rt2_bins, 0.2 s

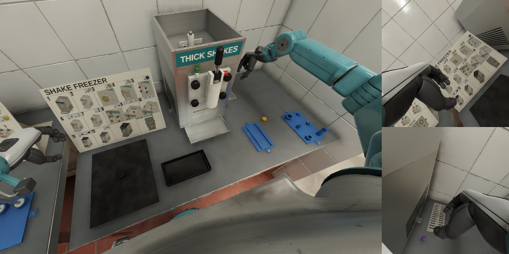R 606 -450 943, 9 33 -94, 96 -28 0, 28, tips 15 17 124, 15 76 126, 7 44 74. L 449 278 969, 31 -5 -95, -94 16 -31, 36, tips 16 -21 124, 24 -72 125, 6 -72 125. Base. Camera 138 -25 1344, 53 -20 -82, -35 -94 0

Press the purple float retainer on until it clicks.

0 128 128 90 128 128 129 182 128 128 128 128 128 128 128 128 128 128 128 128 128 128 128 160 128 128 128 128 128 128 128 128 128 128 128 128
